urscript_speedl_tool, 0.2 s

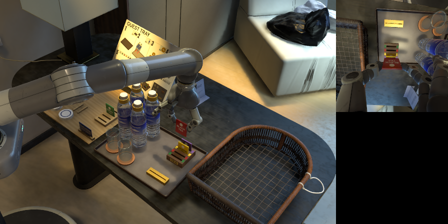R 72 963 1039, -3 100 1, -78 -3 62, 47, tips 0 -36 176, 30 109 169, 0 34 178, -30 109 169. Base. Camera 1934, 1 66 75, 100 -2 0

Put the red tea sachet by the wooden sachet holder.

speedl(in_tool([-0.002, -0.007, 0.246, 0.00, 0.00, 0.00]), a=5)
rq_move(201)
set_thumb([0.000, 0.000, 0.000])
set_index([0.000, 0.000, 0.000])
set_middle([0.000, 0.000, 0.000])
set_ring([0.000, 0.000, 0.000])
set_base([0.000, 0.000, 0.00])
